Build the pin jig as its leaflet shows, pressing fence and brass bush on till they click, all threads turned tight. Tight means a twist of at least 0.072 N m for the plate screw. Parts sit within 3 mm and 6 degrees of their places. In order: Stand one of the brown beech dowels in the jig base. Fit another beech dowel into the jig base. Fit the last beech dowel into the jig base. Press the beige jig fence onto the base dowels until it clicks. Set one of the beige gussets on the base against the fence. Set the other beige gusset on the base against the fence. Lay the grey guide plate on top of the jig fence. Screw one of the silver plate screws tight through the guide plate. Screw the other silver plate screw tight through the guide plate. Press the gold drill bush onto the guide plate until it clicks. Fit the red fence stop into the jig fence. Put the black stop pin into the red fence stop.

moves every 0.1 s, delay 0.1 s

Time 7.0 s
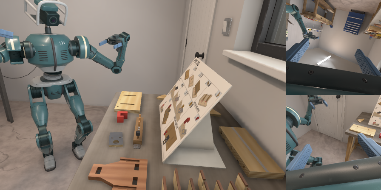C522 R349523470581528551557482420110e269568467 L441541559452522415588505452110e447595633

hold
B503502503
B512507509
B523513518
B534520527
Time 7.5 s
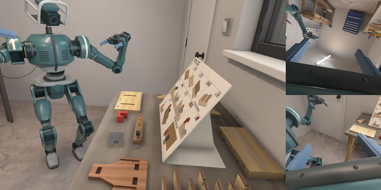C522 R354523469580528553558482421110e272568466 L445541559454522414588505454110e448595633

B543525535
B549529540
B552531542
B553532543
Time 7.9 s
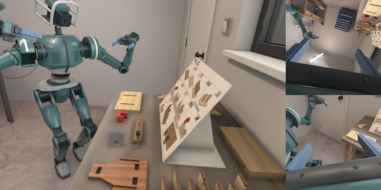C522 R392523462573528562568482429110e313568447 L471541562465522409594505465110e465595637

B551531542
B546528538
B539523532
B530518524
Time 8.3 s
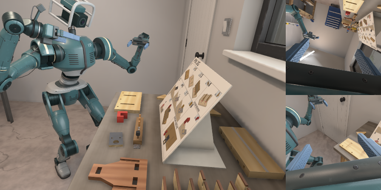C522 R425523460566528570575482436110e343568438 L492541568475522406597506475110e477595641

B520512516
hold
hold
hold
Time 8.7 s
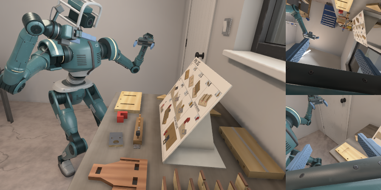C522 R436523460563528572578482439110e360568434 L500541571478522405598505479110e484595644

hold
hold
hold
hold
hold
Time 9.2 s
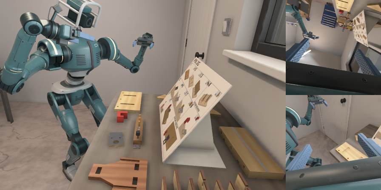C522 R436523460563528572577482439110e360568434 L500541571478522405598505479110e484595644

R501498501501500499500
R502495504501499497500e500500500
R503491507502498495500e500500500
R503486509504497492500e500499500
R504482511505497490500e500499500
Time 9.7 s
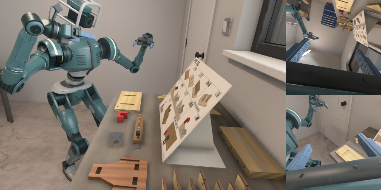C522 R437521461563524574577480440110e360568434 L500541571478522405598505479110e484595644

R505479512507497489500e500497499
R506474513508497487500e500497499
R506471512510497485500e501499500
R506468511512498485500e500498500
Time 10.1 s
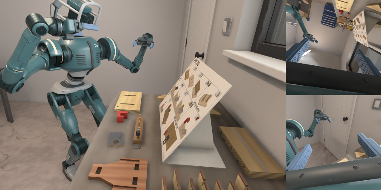C522 R439511466562506578576472442110e360567434 L500541571478522405598506479110e484595644

R506466509514500485500e500499500
R507464506515501485500e500497499
R509465502517503486500e499496499
R511466496519505487500e501499500
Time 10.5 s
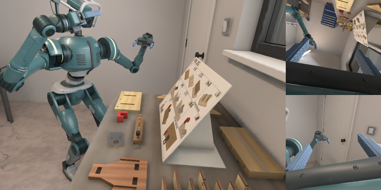C522 R442496470559477577570466437110e361566434 L500541571478522405598505479110e484595644

R513469491520508489500e501498500
R517474485520510493500e499496499
R521480480520513496500e499495499
R525488475520515500500e502498500
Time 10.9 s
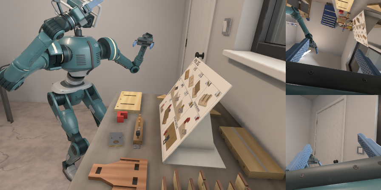C522 R448483467560447560557476421110e361564434 L500541571478522405598505479110e484595644

R529498471520517504500e502498500
R532509469519518508500e499497499
R534521470516519513500
R533532471514519518500
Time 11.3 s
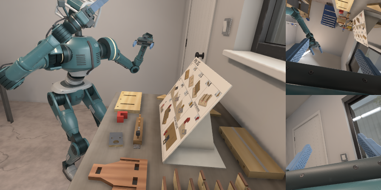C522 R460481454573437526536504407110e361563433 L500541571478522405598505479110e484595644

R531542473512518521500e500496500
R528551477509517524500e501499500
R525560482507515527500e502497500
R517564486505513529500e498496499
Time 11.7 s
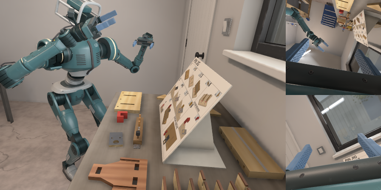C522 R473499443592460493505528404110e361562433 L500541571478522405598505479110e484595644

R510567491503511530500e498497499
R503567495501509531500e499497499
R497565499499506530500e500494500
R491562501499504529500e500496500
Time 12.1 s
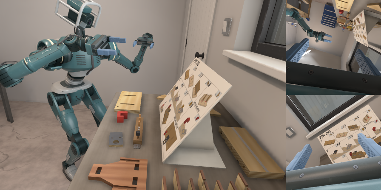C522 R478531438596510474473528408110e361560433 L500541571478522405598505479110e484595644

R487556503499503528500e502496500
R484551505498501526500e502498500
R482544506498499524500
R481537505498499521500
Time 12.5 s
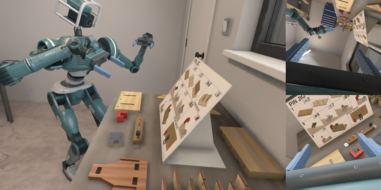C522 R472556440584546471462513408110e361559433 L500541571478522405598505479110e484595644

R483529505499499517500
R486524505499499514500
R489517503499499511500
R492510502500499507500
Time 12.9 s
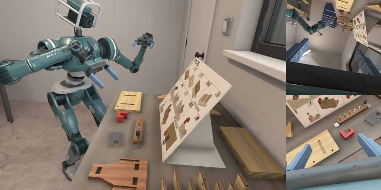C522 R466567442572564472461503408110e361558433 L500541571478522405598505479110e484595644

R496505501500499503500
hold
R500500500
hold
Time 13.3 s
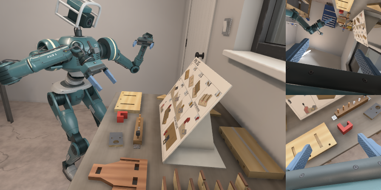C522 R464570443568568473463500407110e361558433 L500541571478522405598505479110e484595644

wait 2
R509503495500500500489
R519507489500500500475
R525510486
R527511484500500500473
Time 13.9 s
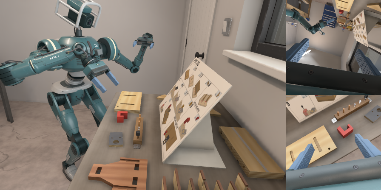C522 R471572439568568473463500407089e365559433 L500541571478522405598505479110e484595644

R527511484
R527511484500500500477
R527510484
R528510484499500500480
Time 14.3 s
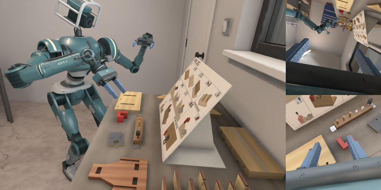C522 R481576432568568473463500407058e372561433 L500541571478522405598505479110e484595644

R528510484
R527510484500501500480
R527510484
R527510484500500500485
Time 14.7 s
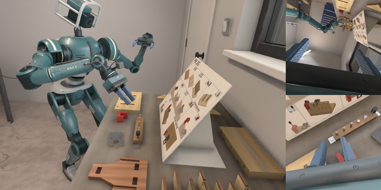C522 R493581424567569472462500408029e382563435 L500541571478522405598505479110e484595644

R524509486
R520507488499500499500
R511504493
R503501498
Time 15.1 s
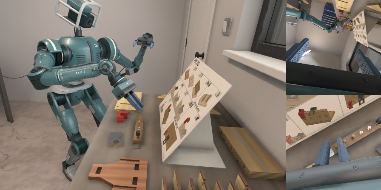C522 R503585418567568472462500407019e392563438 L500541571478522405598505479110e484595644

hold
hold
R501509500
R501518500501500499500
R500522500
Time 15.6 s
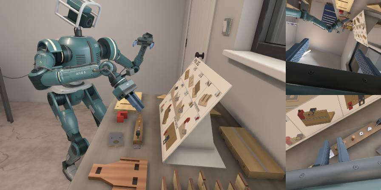C522 R503587418568568472462500407019e392565439 L500541571478522405598505479110e484595644

R499520500
R500512501
hold
hold
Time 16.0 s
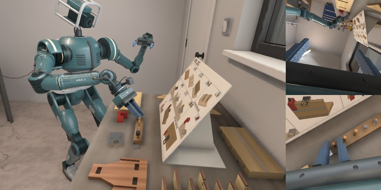C522 R503594418568568473462501407019e391568439 L500541571478522405598505479110e484595644

R500500500500500500482
hold
hold
hold
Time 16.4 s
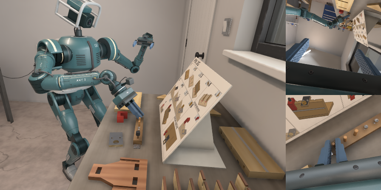C522 R503594418568568472462501408008e391568439 L500541571478522405598505479110e484595644

hold
hold
R499488504
R497476510
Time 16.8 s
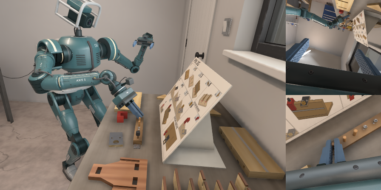C522 R503593418568568472462500408007e391567439 L500541571478522405598506479110e484595644

R491470527
R485473543
R481478549
R479481553
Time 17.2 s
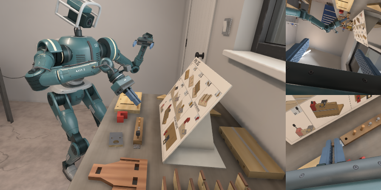C522 R499583432568568473462501407007e389565438 L500541571478522405598505479110e484595644

R478485556500500501500
R478490557
R478495559
R477499559
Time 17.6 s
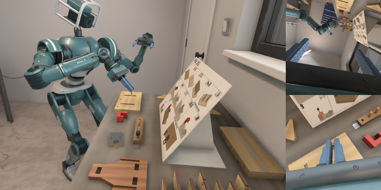C522 R490577456568568472462500407007e389563437 L500541571478522405598505479110e484595644

R477505558
R478510557
R480514553
R483516544
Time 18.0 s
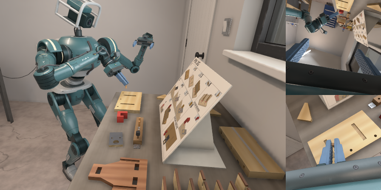C522 R481580482568568472462500407007e397564440 L500541571478522405598505479110e484595644

R489519528
R495521513
R499514504
R500505501
